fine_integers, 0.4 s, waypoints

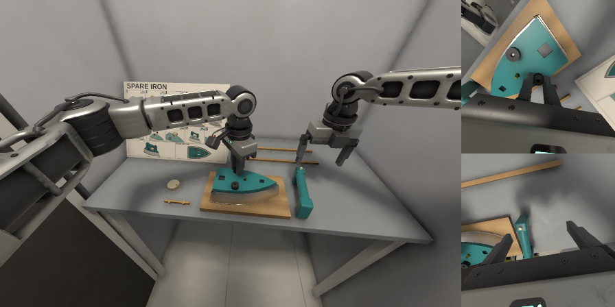R 499 -226 113, 0 0 -100, 3 -100 0, 110. L 476 18 82, -1 0 -100, 83 56 -1, 21. Base. Camera 127 8 413, 79 7 -61, 9 -100 0
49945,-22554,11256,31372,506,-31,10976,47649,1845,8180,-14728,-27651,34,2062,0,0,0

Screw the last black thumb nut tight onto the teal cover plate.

49933,-22538,11287,31372,505,-21,10976,47572,1874,8365,-7750,-30345,11,3562,-13,0,0
